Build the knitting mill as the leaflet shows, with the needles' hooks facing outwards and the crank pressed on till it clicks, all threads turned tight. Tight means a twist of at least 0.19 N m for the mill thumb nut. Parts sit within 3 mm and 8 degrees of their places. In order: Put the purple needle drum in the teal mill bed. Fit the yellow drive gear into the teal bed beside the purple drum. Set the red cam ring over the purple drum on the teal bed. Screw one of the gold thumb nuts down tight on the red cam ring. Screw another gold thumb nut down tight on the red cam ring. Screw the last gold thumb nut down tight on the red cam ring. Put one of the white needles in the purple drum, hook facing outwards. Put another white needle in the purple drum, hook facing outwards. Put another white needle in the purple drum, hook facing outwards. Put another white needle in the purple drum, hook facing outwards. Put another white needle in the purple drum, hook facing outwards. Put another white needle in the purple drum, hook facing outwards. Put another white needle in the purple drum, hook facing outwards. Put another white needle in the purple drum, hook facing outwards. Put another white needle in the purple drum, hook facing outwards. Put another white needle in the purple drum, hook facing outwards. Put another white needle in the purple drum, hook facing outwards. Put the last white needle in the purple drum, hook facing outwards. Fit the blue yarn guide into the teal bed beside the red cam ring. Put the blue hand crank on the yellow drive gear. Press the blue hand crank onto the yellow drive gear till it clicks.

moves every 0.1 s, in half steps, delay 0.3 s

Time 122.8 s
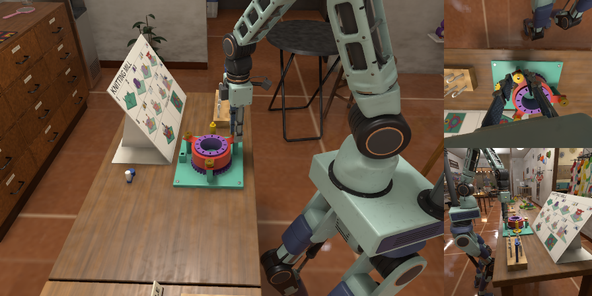C539 R510651458500600500533500405032e547520407

R500500500498386500500
R500500500498384500500
R500500500500386500500
R500500500500386500500
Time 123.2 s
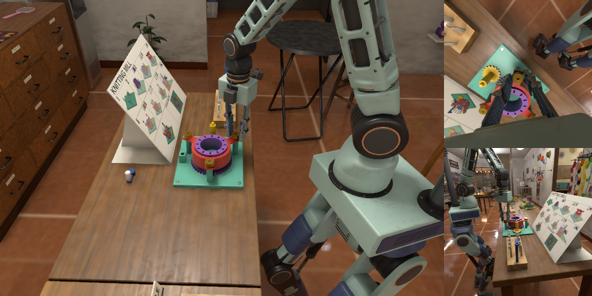C539 R510650458500600500590500456032e550519411

R500500498500386500500
R500500500500386500500
R500500500498386500500
R500500500498384500500
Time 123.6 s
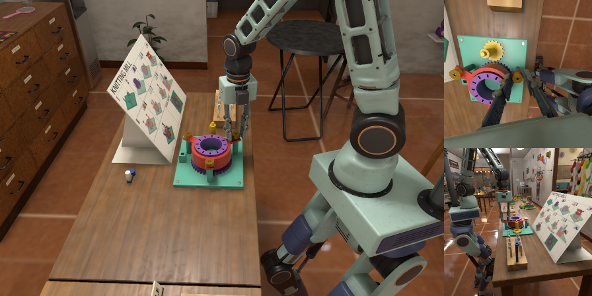C539 R510650458500600500592500540032e553519414

R500500500500386500500
R500498500500384500500
R500498498500386500500
R500500500500386500500
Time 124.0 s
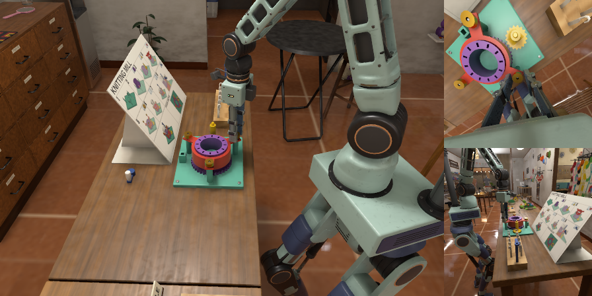C539 R510650458501600499530500595032e555519417

R500500500500386500500
R500500500498386500500
R500500500498384500500
R500500500500386502500
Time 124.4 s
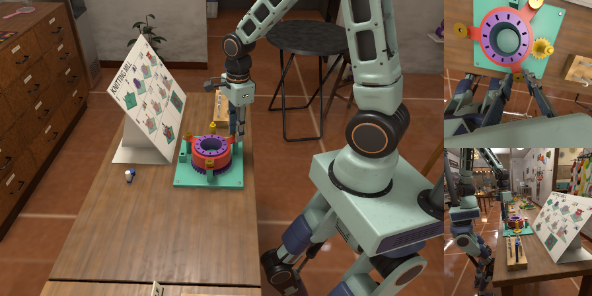C539 R510650458501600500447500585032e557518419

R500500500500386502500
R500500500500394500500
R500500500500408500500
R500500498500430500500
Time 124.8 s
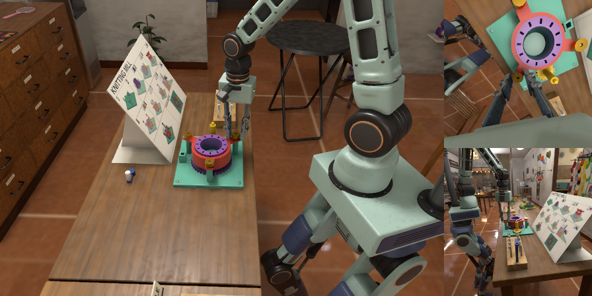C539 R510650458501600500401501516032e559518421

R500500498500454500468
R500500500500492500500
R500500502500528500500
R500500502500560500500
